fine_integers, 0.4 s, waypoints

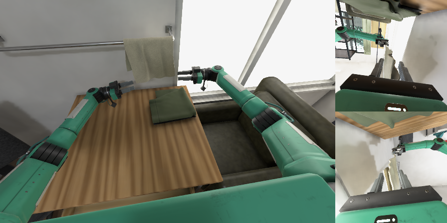R 766 -177 1013, 16 99 -7, -99 16 1, 44. L 767 103 974, 17 -98 11, 99 17 0, 44. Base. Head -9 49. Camera 134 -12 1444, 65 -10 -75, -15 -99 0
76568,-17738,101253,-11372,13397,10665,4415,76742,10332,97406,10078,11977,-11284,4398,0,0,0,-1487,8507

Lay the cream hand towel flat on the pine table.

76995,-16676,101194,-11384,13391,10665,3815,77104,9263,97601,10077,11985,-11290,3998,6,-1,0,-1473,8493
